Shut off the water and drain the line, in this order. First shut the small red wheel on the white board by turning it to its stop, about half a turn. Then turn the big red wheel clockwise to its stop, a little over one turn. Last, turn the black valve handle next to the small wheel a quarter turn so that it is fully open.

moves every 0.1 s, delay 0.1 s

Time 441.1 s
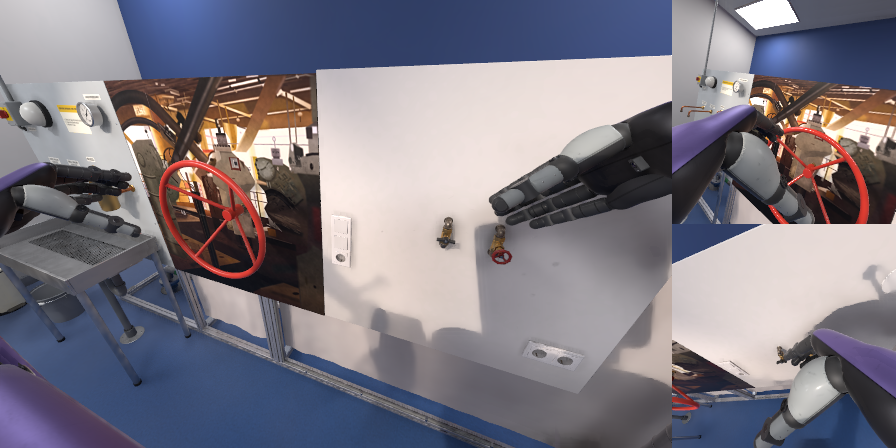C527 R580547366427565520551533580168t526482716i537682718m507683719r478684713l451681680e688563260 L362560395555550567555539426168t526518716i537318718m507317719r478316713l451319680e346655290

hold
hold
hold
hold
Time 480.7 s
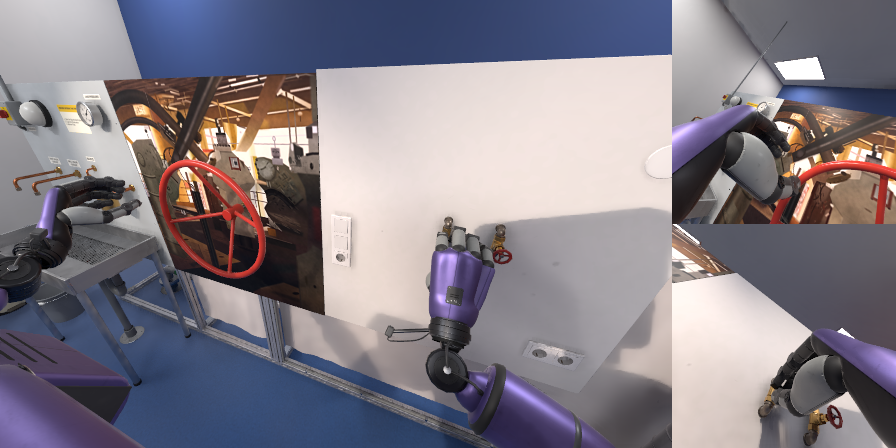C527 R577597409534500594500400500006t526562717i537593720m507594719r478589713l452592691e646641260 L322573440545507589573554459060t526461717i537375719m507374719r478374713l452370691e298596241

Rt504533488
hold
hold
R500499501499500497500
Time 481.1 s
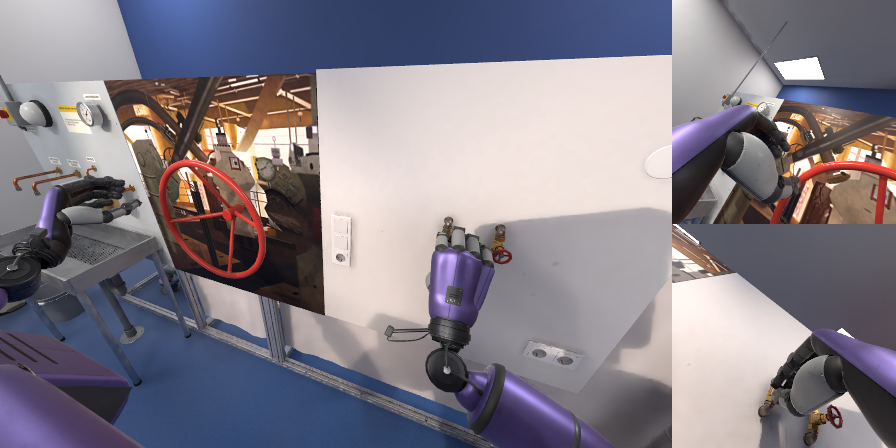C527 R577597409534500594500400500005t527562717i537593720m507594719r478589713l452592691e645641261 L322572440545507589573554459060t526461717i537375719m507375719r478374713l452370691e298596241

R500499500498500494500
R500499500496500490500
R500499501494500485500
R500500501492500480500e527477498
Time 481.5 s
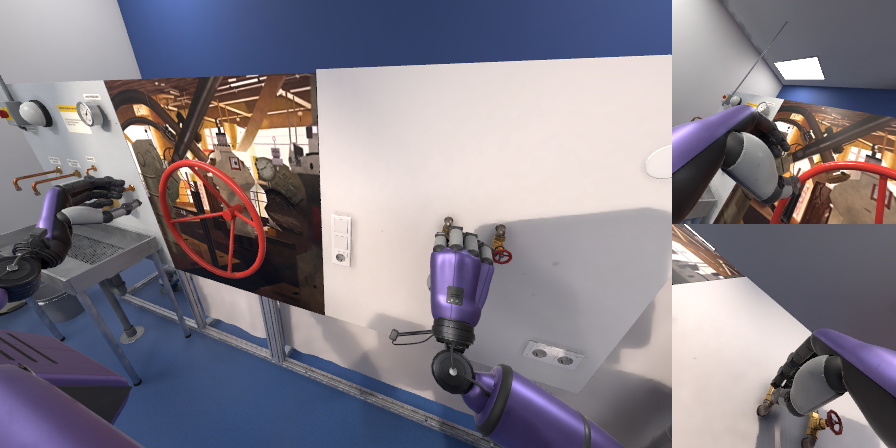C527 R577597409535500594489401504005t528562717i537594720m507592718r478589713l452592691e649640260 L322572440545507589573554459060t526461717i537375719m507375719r478374713l452370691e298596241

R501500501491500477500
R501501501490499477500t500533488i498477491m500497499
R501501501490499477500e531468497
R501501501490499476500
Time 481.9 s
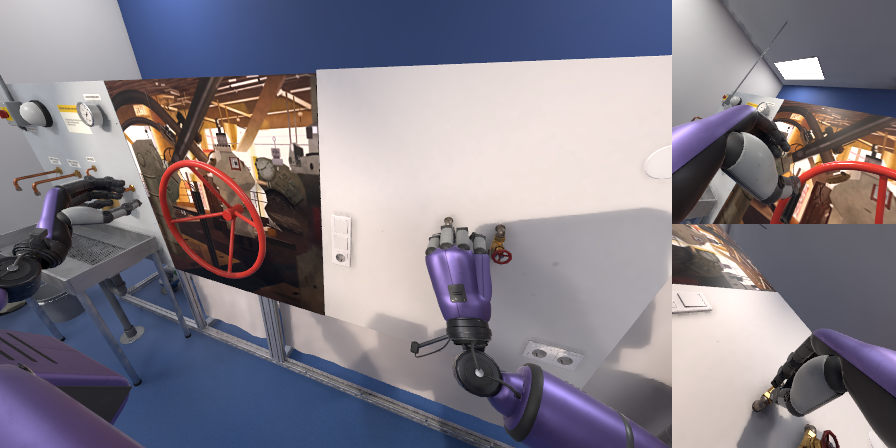C527 R577597409536500593458411516005t530562717i538596721m508590717r478589713l452592691e660631257 L322573440545507589573554459060t526461717i537375719m507375719r478374713l452370691e298596241

R502501501490499476500
R502501501490499477500e526464500
R502501501490499477500t499532488i497475490
R503501501490499477500
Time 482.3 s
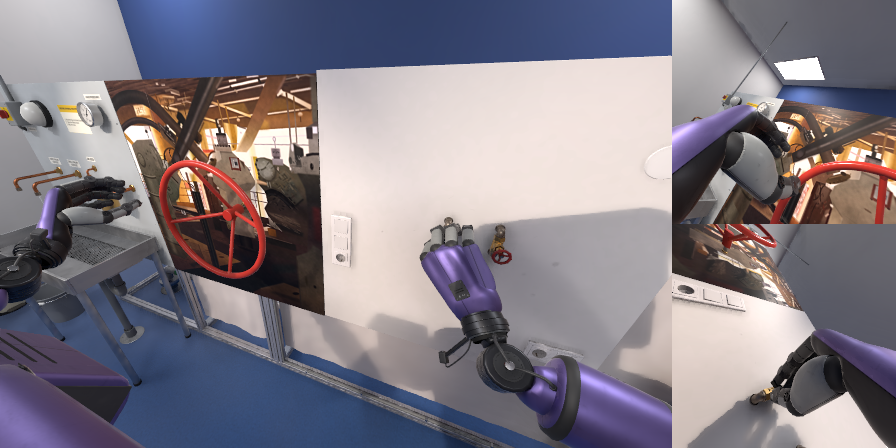C527 R577597409536499593430433526005t530562717i538596721m507590717r478589713l452592691e672617257 L322573440545507589573554459060t526461717i537375719m507374719r478374713l452370691e298596241

R503501500489499477500e521454506
R503501500489499477500
R504501500489499477500e515447510
R504500500489500477500t498532488m500498499e511443513
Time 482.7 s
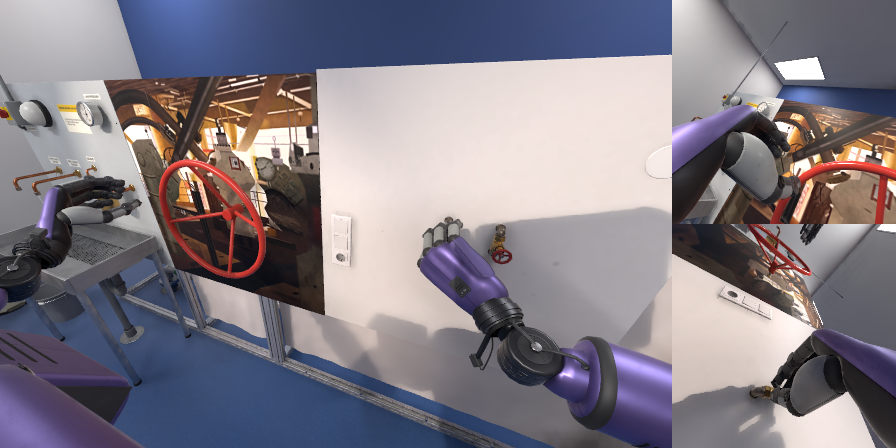C527 R577597409535498594411469532005t530562717i538596721m507590717r478589713l452592691e682594259 L322572440545507589573554459060t526461717i537375719m507375719r478374713l452370691e298596241

R504500500489500477500
R505500500489501478500e503451514
R505499500489501478500e500462512
R504499500490501480500e497469512
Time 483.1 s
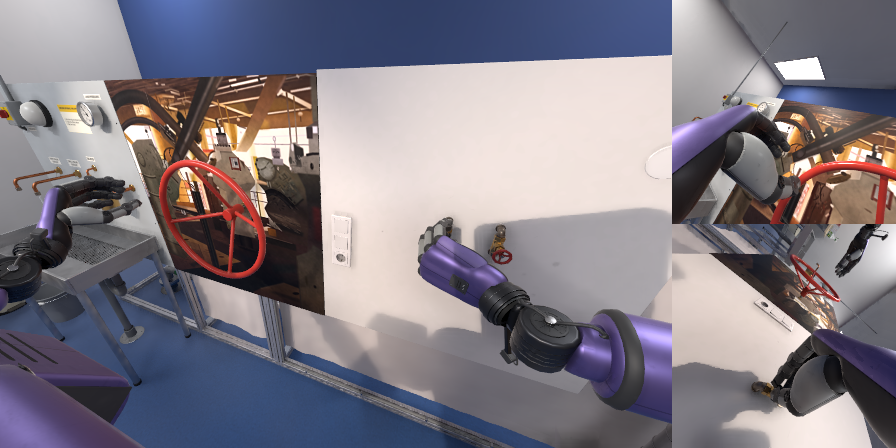C527 R577598409534498594406501534005t529563717i538596721m507591718r478589713l452592691e684577263 L322573440545507589573554459060t526461717i537375719m507375719r478374713l452370691e298596241

R505499500491501483500e495466513
R505499500493501487500t497531488i497474489
R505499500494502490500
R505499500496502493500
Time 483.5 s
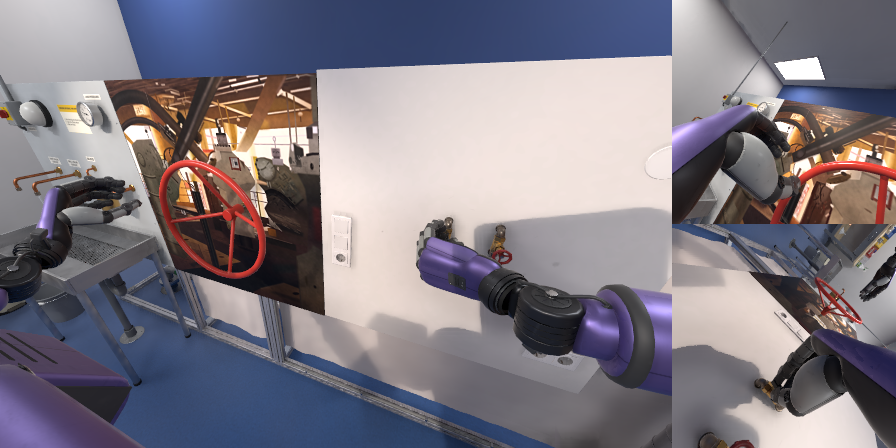C527 R577598409533499594409526532005t529563717i537597721m507591718r478589713l452592691e684564266 L322573440545507589573554459060t526461717i537375719m507374719r478374713l452370691e298596241

R504499500497502495500
Ri499474489
hold
hold
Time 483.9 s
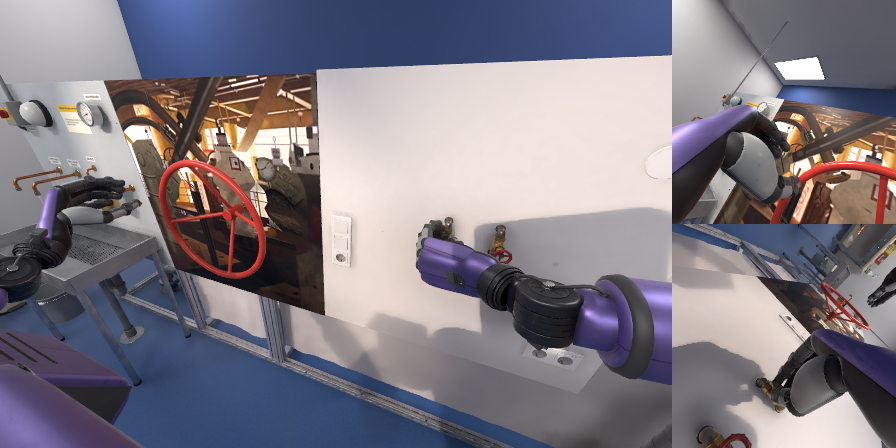C527 R577598409534500594411531532005t529564717i536598721m507591717r478589713l452592691e682558268 L322573440545507589573554459060t526461717i537375719m507375719r478374713l452370691e298596241

Rt496530489i498473490m500499500
R504500500500501498500
Ri499471489
hold
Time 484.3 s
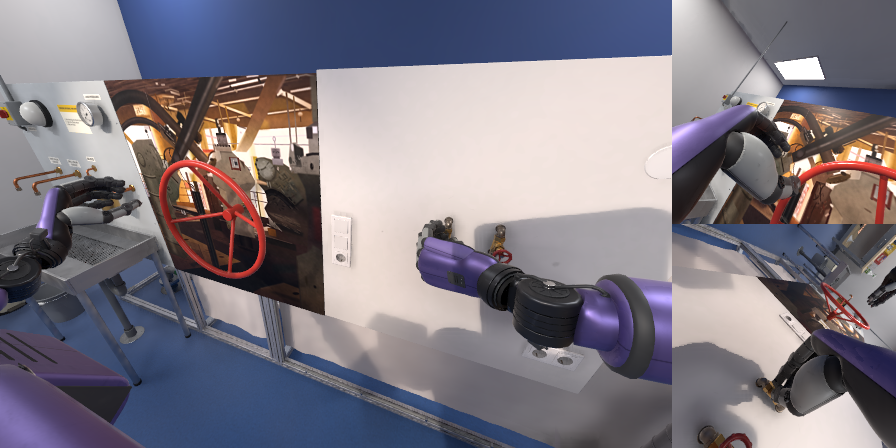C527 R578598409534500594411532532005t529564717i535598721m507591718r478589713l452592691e682558268 L322573440545507589573554459060t526461717i537375719m507375719r478374713l452370691e298596241

Rt495529489i499472489
hold
L500499499
R504500500
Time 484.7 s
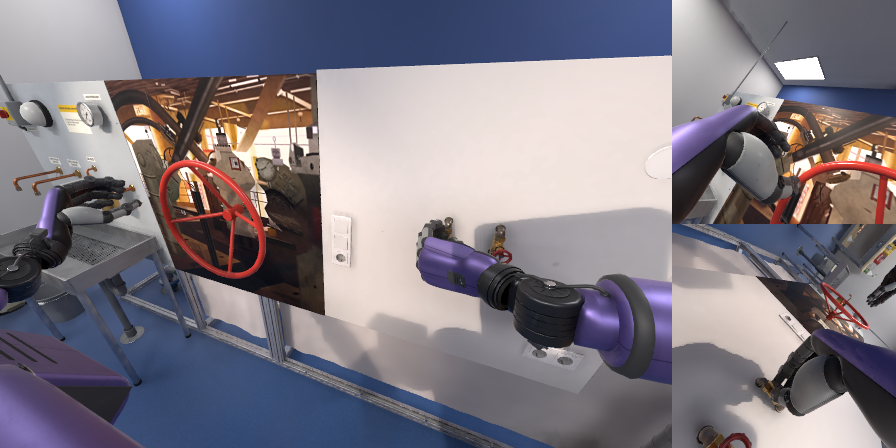C527 R577598409534500594411531532005t529564717i537598721m507591718r478589713l452592691e682558268 L322573440545507589573554459060t526461717i537375719m507375719r478374713l452370691e298596241

R500499499500500500500
hold
Rt494529489i498470488
hold
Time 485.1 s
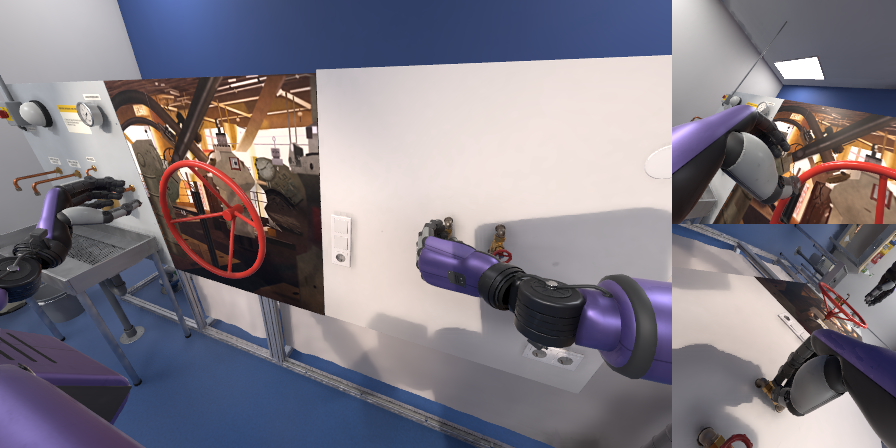C527 R577598409533501594410530531005t529564717i537598721m507591718r478589713l452592691e683558268 L322573440545507589573554459060t526461717i537375719m507374719r478374713l452370691e298596241

R500499498500500500500
R500499498
hold
hold
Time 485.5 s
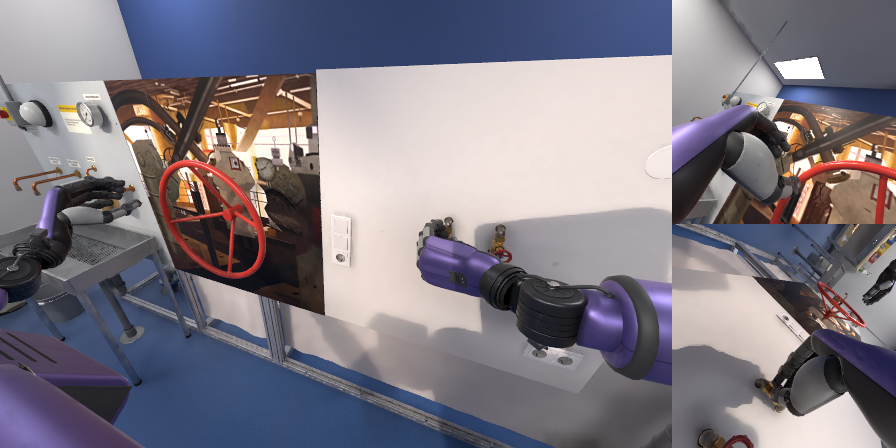C527 R577598409533501595409529531005t529563717i537598721m507591718r478589713l452592691e683559267 L322573440545507589573554459060t526461717i537375719m507375719r478374713l452370691e298596240

Rt493529489
Rt496517494i499484494m500499499
Rt500502500i500498500m500499500
Rt500499500i500501500m500501500r500502500l500502500
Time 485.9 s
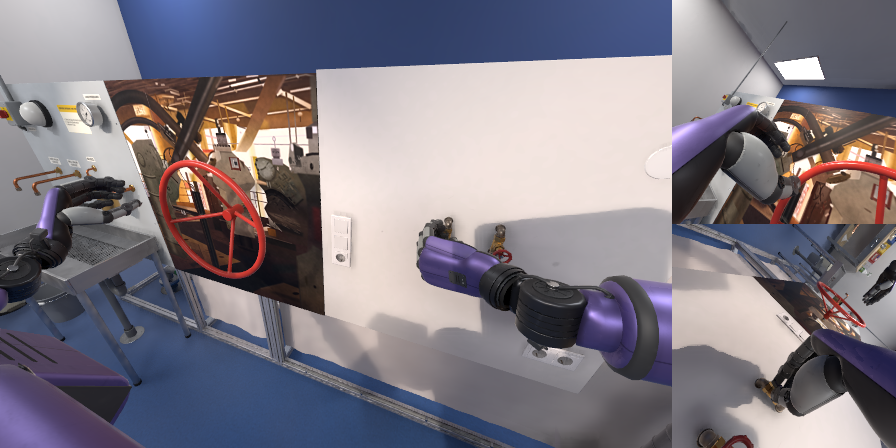C527 R577598409533501595409529531005t529563717i537598721m507591718r478589713l452592691e683559267 L322573440545507589573554459060t526461717i537375719m507375719r478374713l452370691e298596240

Rt500498500i500502500m500503500r500503500l500503500
Rt500497500i500504500m500504500r500505500l500505500
Rt499493500i500509499m500510500r500510500l500510500
Rt498491500i499515500m500513501r500517500l500512500
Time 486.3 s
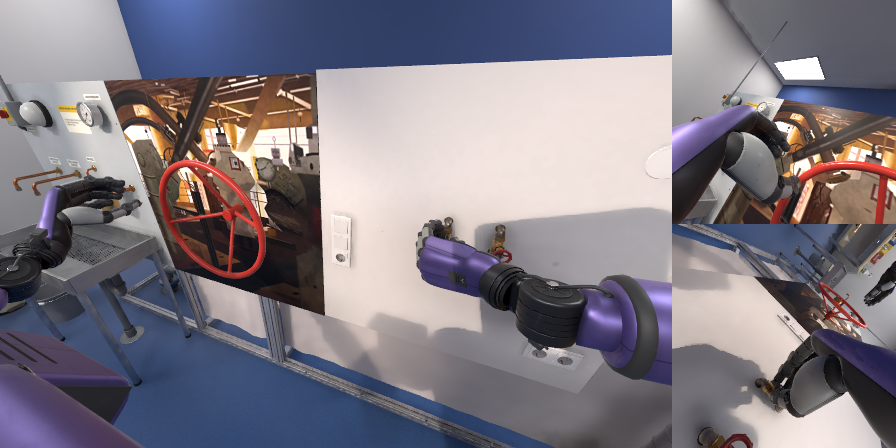C527 R577598409533501594410530531012t529560718i537602722m507595718r478593713l452596691e683559267 L322573440545507589573554459060t526461717i537375719m507375719r478374713l452370691e298596241

Rt498496500i499507498m500511501r500512500l500511500
Rt498500500i500500499m500506501r500509500l500510500
R499499499r500503500
R499499498500501499500t499495500i500504499m500508500r500509500l500510500
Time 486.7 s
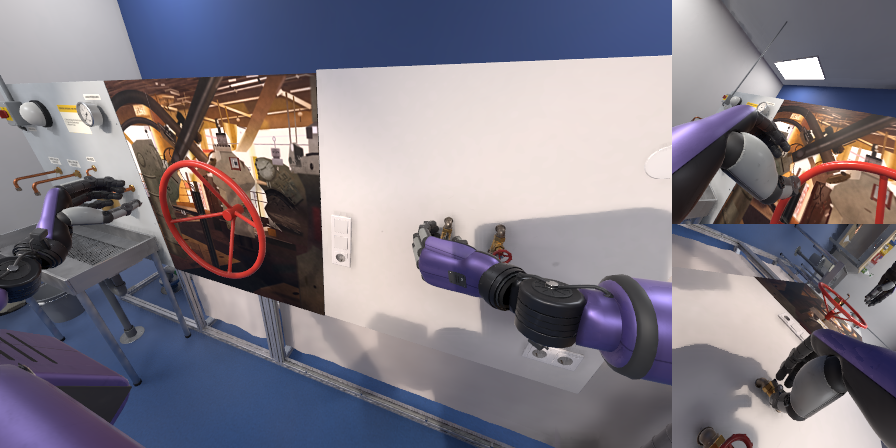C527 R577598409533501594410530531028t527555718i537610720m507607719r478608713l452611691e683558267 L322573440545507589573554459060t526461717i537375719m507375719r478374713l452370691e298596241

R500500495500501498500t499486500i500514499m500516500r500515500l500516500
R498500488500501497500
R495499479
R490498472
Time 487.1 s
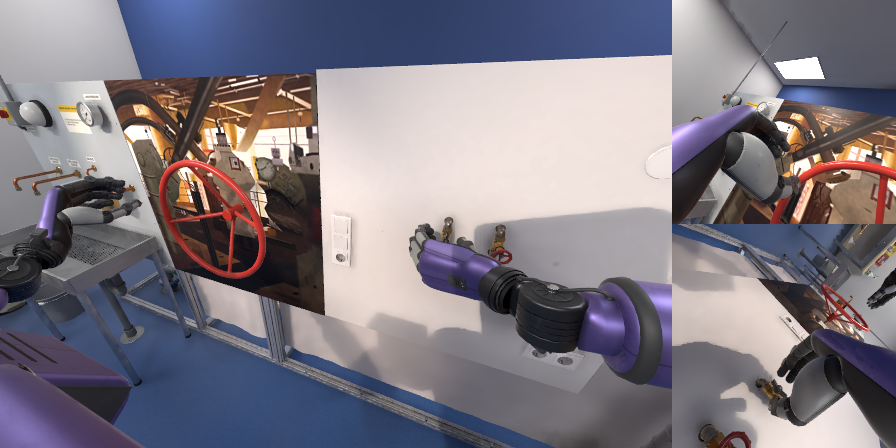C528 R577598405534500594411533532054t526542718i537622719m507622719r478623713l452627691e683558267 L322573440545507589573554458060t526461717i537375719m507375719r478374713l452370691e298596240

R486499467e499505501
R485499466e497505503
R487499469e499505502
R490499475e498505503
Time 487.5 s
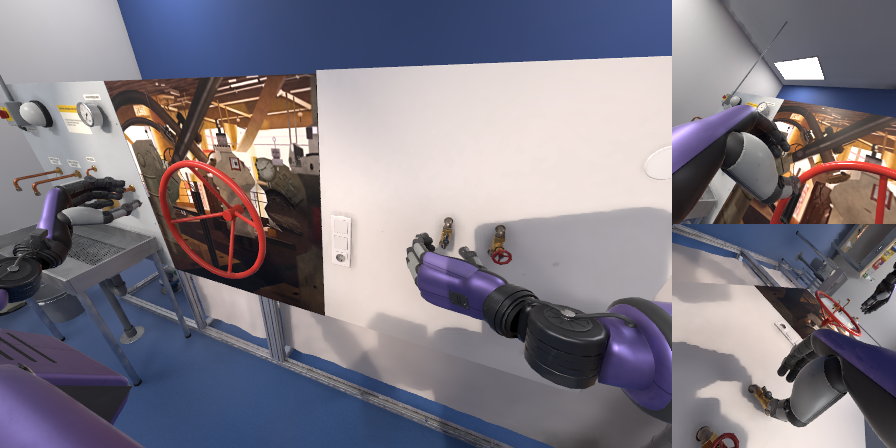C527 R572598390533500594411533532056t526541718i537623719m507623719r478624713l452627691e684559266 L322573440545507589573554459060t526461717i537375719m507375719r478374713l452370691e298596241

R493499483e497504504
R496499491
R498499496
R499499498500501500500
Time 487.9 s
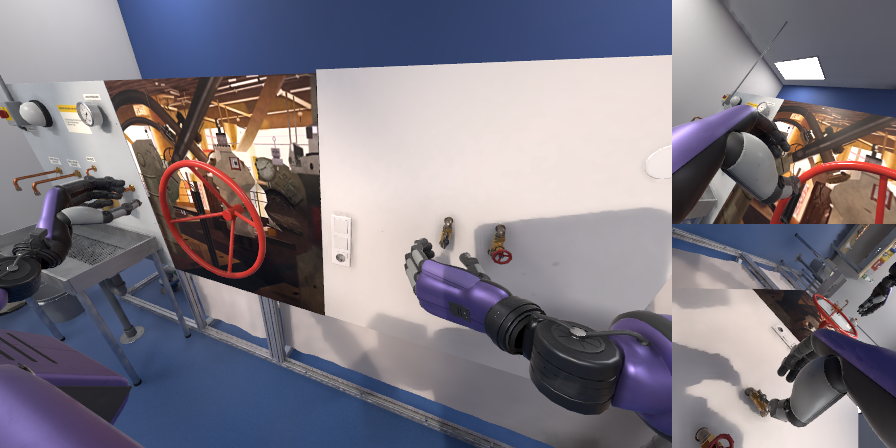C527 R570598386534500594411533532056t526541718i537623719m507623719r478624713l452627691e684559266 L322573440545507589573554459060t526461717i537375719m507375719r478374713l452370691e298596241

hold
hold
hold
R499499499
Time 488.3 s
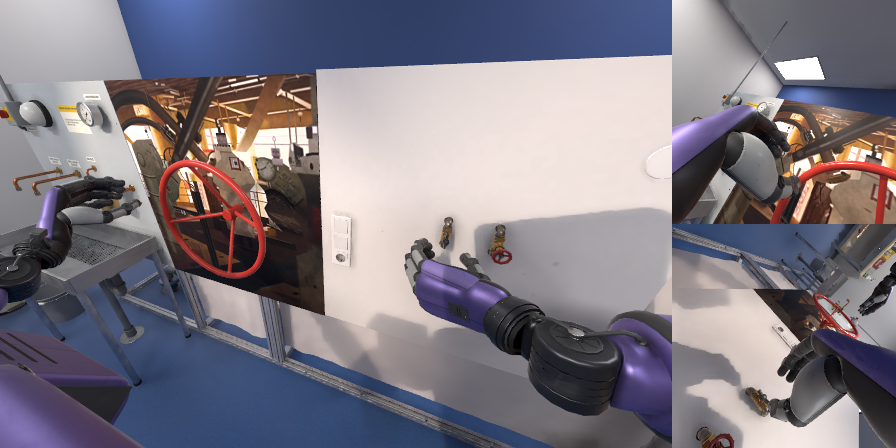C527 R570598386535500594411533533056t526541718i537623719m507623719r478624713l452627691e683559267 L322573440545507589573554459060t526461717i537375719m507375719r478374713l452370691e298596241

R498500499
hold
hold
hold
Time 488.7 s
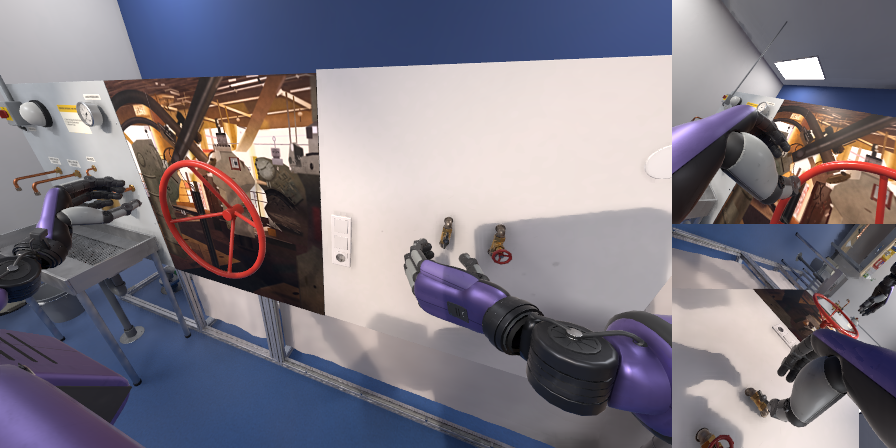C527 R570598386535500594411533533056t526541718i537623719m507623719r478624713l452627691e683560267 L322573440545507589573554459060t526461717i537375719m507375719r478374713l452370691e298596241

hold
hold
hold
hold
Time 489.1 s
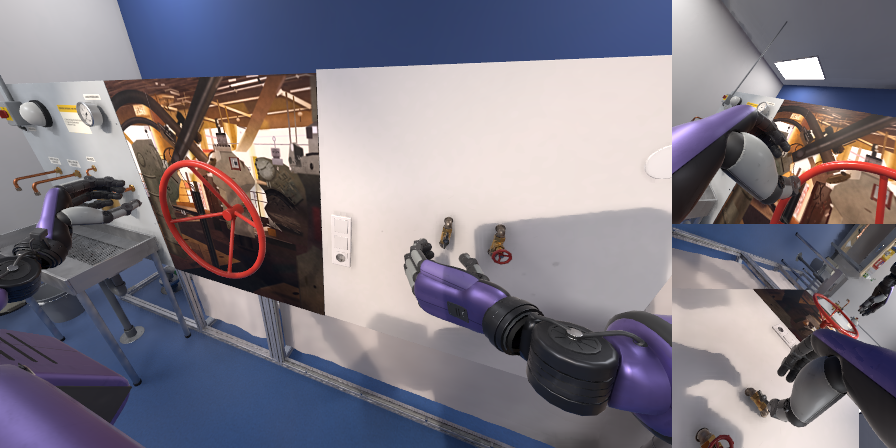C527 R570598386535500594411533533056t526541718i537623719m507623719r478624713l452627691e683560267 L322573440545507589573554459060t526461717i537375719m507375719r478374713l452370691e298596241

hold
hold
hold
hold
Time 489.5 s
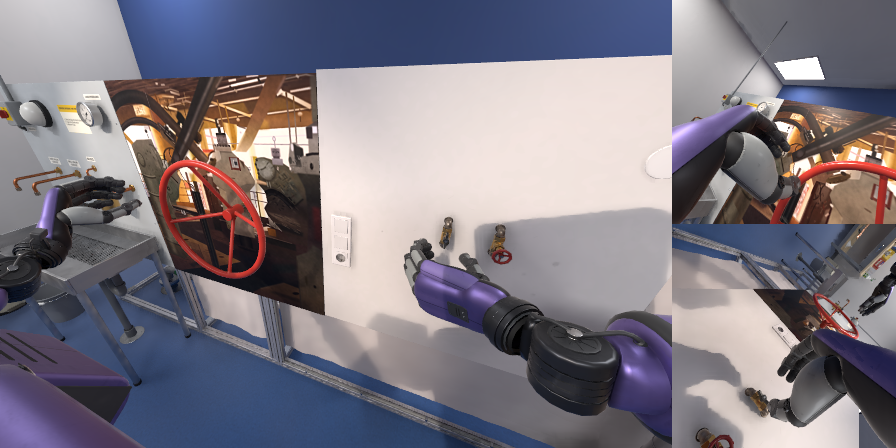C527 R570598386535500594411533533056t526541718i537623719m507623719r478624713l452627691e683560267 L322573440545507589573554459060t526461717i537375719m507375719r478374713l452370691e298596241

hold
hold
hold
hold
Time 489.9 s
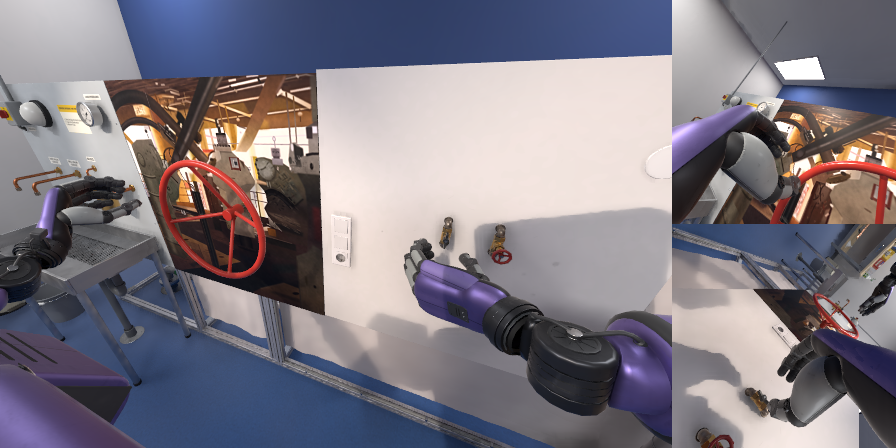C527 R570598386535500594411533533056t526541718i537623719m507623719r478624713l452627691e683560267 L322573440545507589573554459060t526461717i537375719m507375719r478374713l452370691e298596241

done
